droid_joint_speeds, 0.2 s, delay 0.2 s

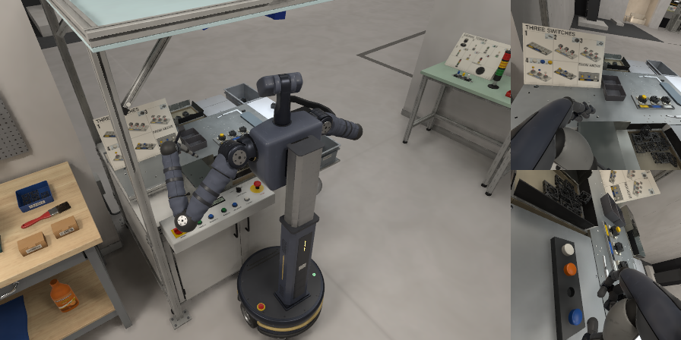R joints 1 61 -19 127 42 -54 -9, 449 -273 168, 27 -21 -94, 68 74 3, 20, tips 17 23 106, 17 71 108, 6 44 74, -10 40 66, -21 39 59. L joints -18 50 43 135 85 -79 51, 381 306 362, 9 -70 -71, -97 -21 9, 96, tips 15 12 123, 21 -106 124, 4 -106 125, -13 -107 122, -28 -104 102. Torso joints 766. Base. Camera -937 742 1350, 66 -41 -64, -54 -84 -2

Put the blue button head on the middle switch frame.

[-0.01, 0.02, 0.00, 0.01, -0.01, 0.01, 0.02, 0.79, 0.000, 0.000, 0.000, 0.000, 0.000, 0.000, 0.000, 0.000, 0.000, 0.000, 0.000, 0.000, 0.000, 0.000, 0.000, 0.01, 0.01, 0.01, 0.01, 0.01, -0.01, 0.02, 0.00, 0.000, 0.000, 0.000, 0.000, 0.000, 0.000, 0.000, 0.000, 0.000, 0.000, 0.000, 0.000, 0.000, 0.000, 0.000, -0.005, 0.000, 0.000, 0.00]
